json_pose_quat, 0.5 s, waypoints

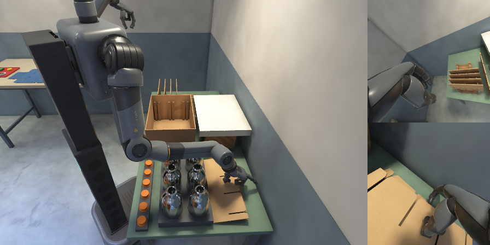R 377 -521 36, -9 6 -99, 79 -60 -11, 73, tips 17 24 108, 26 73 110, 6 153 101, -13 40 67. L 408 449 567, 0 0 -100, -100 0 0, 22, tips 17 -28 123, 25 -66 124, 6 -66 125, -13 -40 67. Base. Camera -174 -799 832, 51 61 -61, 77 -64 1
{"right": {"position": [0.377, -0.521, 0.036], "rotation": [0.047, -0.894, -0.444, 0.027], "gripper": 0.073, "thumb": [0.017, 0.024, 0.108], "index": [0.026, 0.073, 0.110], "middle": [0.006, 0.153, 0.101], "ring": [-0.013, 0.040, 0.067]}, "left": {"position": [0.408, 0.449, 0.567], "rotation": [0.001, 0.707, -0.707, 0.000], "gripper": 0.022, "thumb": [0.017, -0.028, 0.123], "index": [0.025, -0.066, 0.124], "middle": [0.006, -0.066, 0.125], "ring": [-0.013, -0.040, 0.067]}, "base": [0.000, 0.000, 0.000]}

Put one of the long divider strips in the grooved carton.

{"right": {"position": [0.365, -0.512, 0.074], "rotation": [0.049, -0.894, -0.445, 0.028], "gripper": 0.071, "thumb": [0.017, 0.023, 0.108], "index": [0.026, 0.069, 0.109], "middle": [0.006, 0.152, 0.101], "ring": [-0.013, 0.040, 0.066]}, "left": {"thumb": [0.017, -0.027, 0.124], "index": [0.025, -0.065, 0.124]}}
